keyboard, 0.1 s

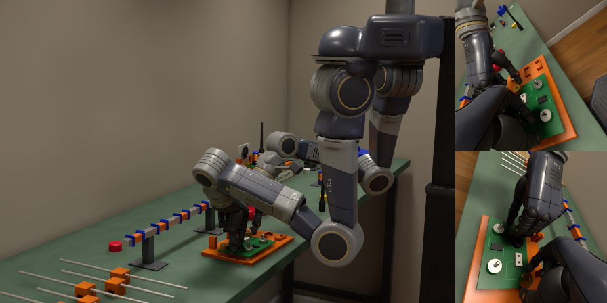R 51 496 1523, 0 100 0, -86 0 -51, 15, tips 13 25 125, 17 66 125, 7 45 70, -10 42 62, -21 40 56. L 25 497 1422, 0 100 1, -37 1 -93, 4, tips 15 -34 124, 15 -61 125, 6 -44 74, -10 -40 66, -21 -39 60. Base. Camera 533, 0 19 98, 100 -1 0

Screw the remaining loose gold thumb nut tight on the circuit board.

R> x9 thumb -3 2 0 index 3 -3 0 L> z2
